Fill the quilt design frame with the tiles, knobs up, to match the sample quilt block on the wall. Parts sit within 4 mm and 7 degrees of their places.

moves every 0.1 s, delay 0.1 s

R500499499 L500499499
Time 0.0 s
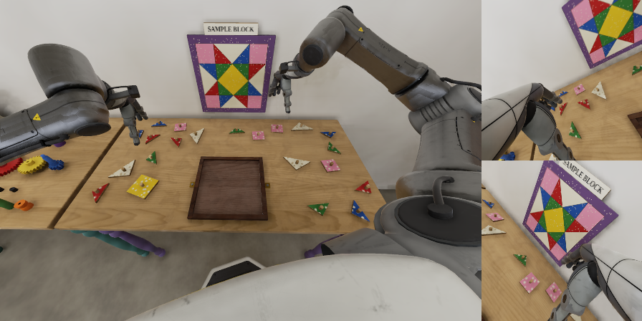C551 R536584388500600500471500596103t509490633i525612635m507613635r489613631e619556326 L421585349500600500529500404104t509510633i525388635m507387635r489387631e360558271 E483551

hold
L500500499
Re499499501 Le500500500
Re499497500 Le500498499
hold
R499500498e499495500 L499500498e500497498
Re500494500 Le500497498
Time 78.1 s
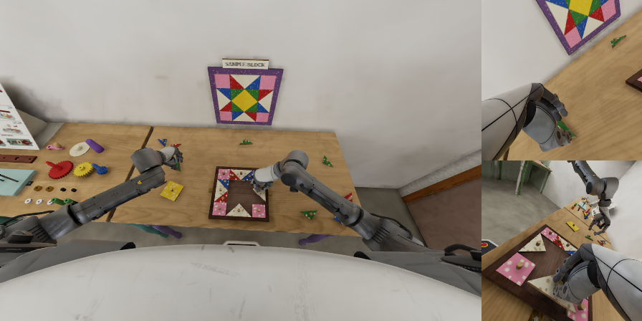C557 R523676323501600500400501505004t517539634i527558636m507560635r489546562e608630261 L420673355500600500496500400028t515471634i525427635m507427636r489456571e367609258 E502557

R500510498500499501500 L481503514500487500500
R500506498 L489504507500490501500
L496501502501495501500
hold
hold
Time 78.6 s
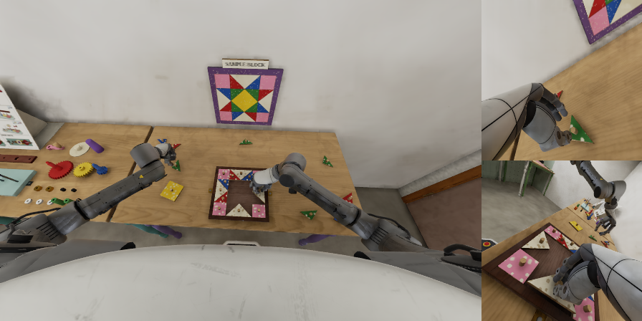C557 R523680323500600500400500503004t517539634i527558636m507560635r489546562e607630261 L412674360500600500514500401028t515471634i525427635m507427636r489456571e370612260 E502557

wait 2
R501499500
L502499499
hold
R501500499
hold
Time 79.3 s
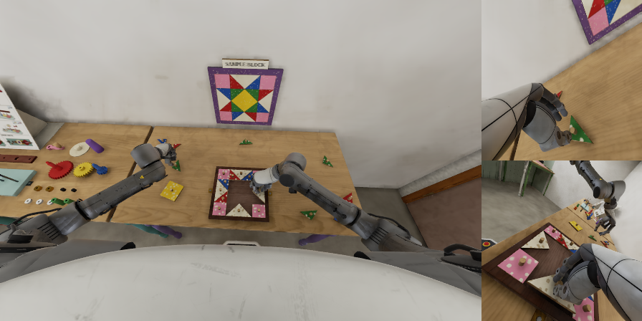C557 R523680323500600500400500503004t517539634i527558636m507560635r489546562e607630261 L413675360500600500514500401028t515471634i525427635m507427636r489456571e370612260 E502557

hold
R501501499500502500500 L500506499
R502504498500503500500 L500513499499501500500t500499500i500501500m500503499
R502506498 L500517499t501496500i500504500m500506499
R502505499 L500515499i500504500m500505500
R502504499 L501513499t501496500i500504500m500504500
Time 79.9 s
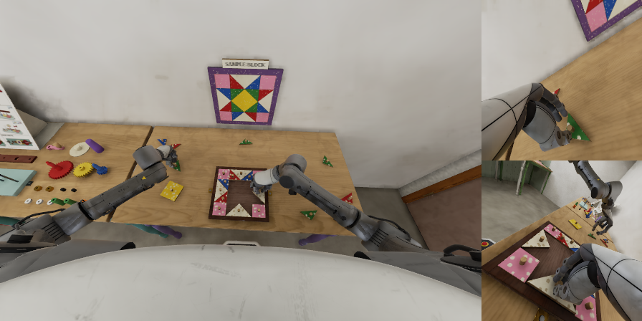C557 R523681323500600500400500506004t517539634i527558636m507560635r489546562e607631260 L413679360500600499513499401024t515470634i525429635m507430635r489456571e372613260 E502557

R502503498t501506498i499497499m500498499 L501510499t500497500i500504500m500504500
R502502498t500502500i500499500m500499500 L501506499t500497500i500504500m500505500
Rt500499500i500501500m500501500 L500503499t500497500i500504500m500505500
R501500499 Lt501497500i500505500m500505500
Rt500499500m500501500 Lt501497500i500505500m500505500
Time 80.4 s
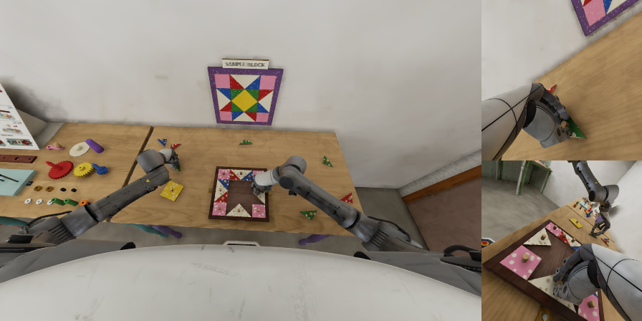C557 R524683322500600500400500506005t517539635i527560636m507561636r489546562e607631259 L413685360500600499513499401012t516465634i525435635m507438635r489456571e374616259 E502557

Rt500499500i500501500m500501500 L501499499t501497500i500505500m500505500
Rt499497500i500503500m500503500 Lt500501500i500505500m500505500
Rt499494500i501511500m500508500r500499503 Lt500498499i500501499m500501499
R501499499t499491500i499516500m500511500r500499505 L501498499t501492498i499502499m500502498r500500498
R501493499t498490500i499514499m500508500r500499506 L501495499t501491498r500500497
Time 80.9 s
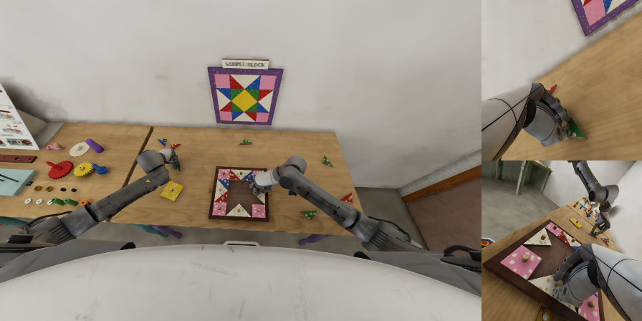C557 R524683322500600500400500506013t516535634i527564636m507565635r489545563e607631259 L413685360500600500513500401006t516464634i526441636m507443636r489456571e374616259 E502557

R502486499500499500500t499494500i498506499m500503500r500499505 L501490499500501500500t501492498i499503499r500500497
R507478497500496500500t500499500i499498500r500499504e508494505 L503481498500504500500t500494499i499505499m499503499r500500497
R515475494500494500500t500502500 L507474497500508500500t500494499i499505498r500500497e485482505
R527479490500493500500i500497501 L517474493500513500500t500494498r500500497e485480507
R537486487500492500500i500498500 L528478489500517500500e489483508
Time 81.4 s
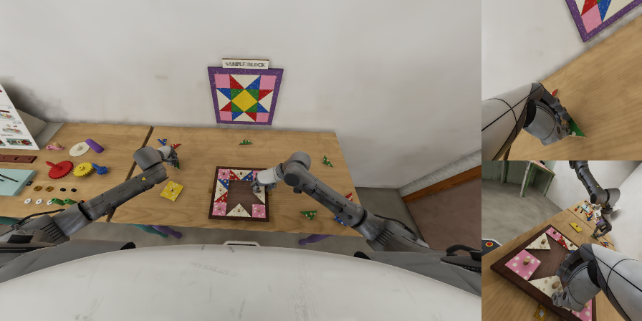C557 R527675321500600500400500501029t515528635i525574635m507572635r489543571e611628260 L414678360500600500507500400004t517461634i526439636m506443635r489456566e370612260 E502557

R543494485499492500500 L541486485500519500500t500494498r500499497e497492508
R544498484499492500500 L551492483500519500500e504501510
R544500484499492500500 L555497481500519499500e508506512
R544501484500492500500 L556499480499519499500t500494498r500499499e510507514
R543501485500493500500 L555499481499519499500e513507516
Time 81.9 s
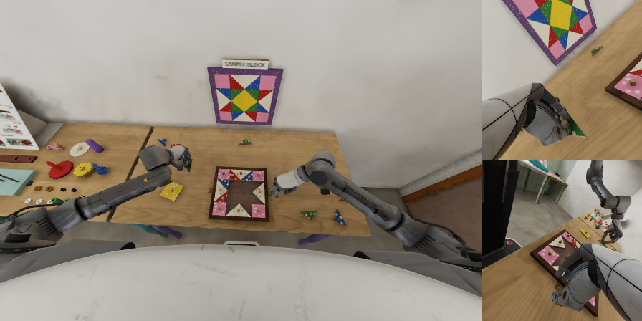C557 R547672314500600500401500487027t515529635i525572635m507572635r489543571e627617254 L435671353499600500474500403004t517461634i526439635m506444635r489455563e369609264 E502557

R543500485499493500500 L554500481500519499500t500494498e515508518
R543500485499492500500 L555500481500519499500t500494499m500501500
R542501484499492500500 L555499481500519500500t500494499
R542501485500492499500 L555499480500519500500t500494498
R543500485500492499500 L553500481499519499500t500494498
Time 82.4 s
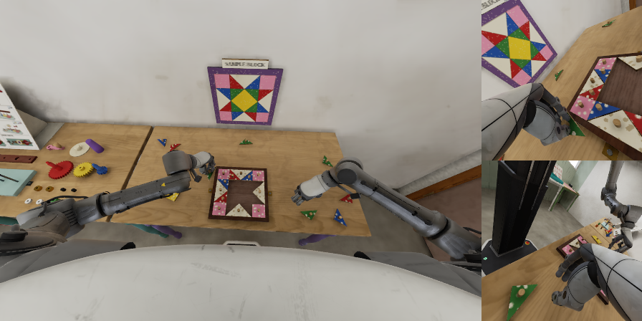C557 R570672306500600500404500473027t515529635i525572635m507572635r489543571e639604245 L464672343499600500443500418004t517461634i526439635m506444635r489454562e377614273 E502557

R542500484499492500500 L547500483499519499500t500494498i499505498
R542500484499493500500 L539502486500519499500t499494498
R542500485499493499500 L528506490500518499500t499494498
R541500485500492499500 L517509493500516499500t499494498
R540499485500492500500 L508512496499511499500t499494498
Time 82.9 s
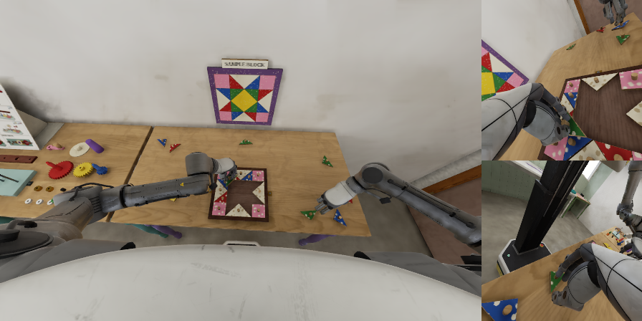C557 R593673299500600500408500460027t515529635i525572635m507572635r489543571e647591239 L487673335499600500419500442003t517461634i526439635m506444635r489454562e386616284 E502557

R538500485499492500500 L502514499499505499500t499494498
R529502489499493499500 L500511499t499495499
R518504492500493499500 L499508499500500500500t499496499i499504499m501500500
R508503496 Lt499496499r500500501
R502501498 Lt499496499
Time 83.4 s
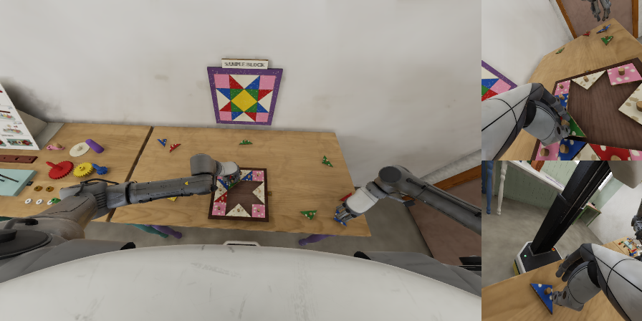C557 R610674293499600500415500448027t515529635i525572635m507572635r489543571e650583235 L490679334500600499413500451004t517462634i526440635m506444635r489454562e388616287 E502557

Lt499496499r500501502
Lt499496499
Lt499495499
Lt499495499
L498500499t499495499
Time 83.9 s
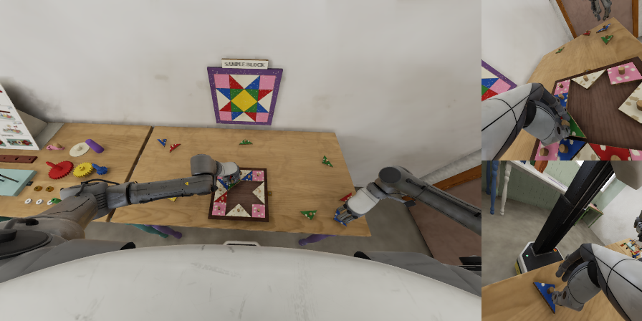C557 R611674292500600500415500447027t515529635i525572635m507572635r489543571e650583235 L490679334500600499413500451004t517462634i526440636m507443635r489455564e388616287 E502557

R498499499 L497500499t499495498
Lt499495498
Lt499495498
Lt499495498i499505498r500499499
Lt499495499
